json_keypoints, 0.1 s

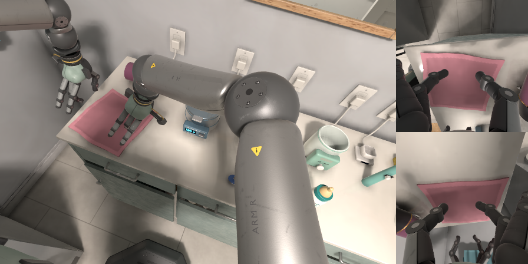R 553 213 87, 4 33 -94, -99 16 1, 52, tips 0 -36 145, 23 102 129, 0 34 147, -23 102 129. L 585 430 87, -3 1 -100, 99 -16 -3, 51, tips 0 35 145, 23 -103 129, 0 -34 147, -23 -103 129. Camera 191 -85 704, 54 10 -84, 33 -94 10
{"right": {"points": [547.8, 172.6, 199.5, 588.5, 206.9, 86.1, 517.5, 218.5, 87.0], "thumb": [0.0, -36.0, 145.2], "index": [23.0, 102.4, 129.4], "middle": [0.0, 33.7, 146.6], "ring": [-23.0, 102.4, 129.4]}, "left": {"points": [589.0, 428.5, 207.0, 620.4, 424.4, 85.9, 550.1, 436.0, 88.3], "thumb": [0.0, 35.3, 144.7], "index": [23.0, -102.8, 128.8], "middle": [0.0, -33.8, 146.7], "ring": [-23.0, -102.8, 128.8]}}

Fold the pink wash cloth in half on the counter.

{"right": {"points": [546.5, 175.4, 182.7, 587.2, 209.6, 69.2, 516.2, 221.2, 70.1], "thumb": [0.0, -35.8, 145.3], "index": [23.0, 102.1, 128.9], "middle": [0.0, 33.4, 146.5], "ring": [-23.0, 102.1, 128.9]}, "left": {"points": [590.2, 429.6, 190.9, 621.6, 425.0, 69.8, 551.3, 437.3, 72.2], "thumb": [0.0, 35.6, 144.4], "index": [23.0, -102.6, 128.5], "middle": [0.0, -33.6, 146.8], "ring": [-23.0, -102.6, 128.5]}}
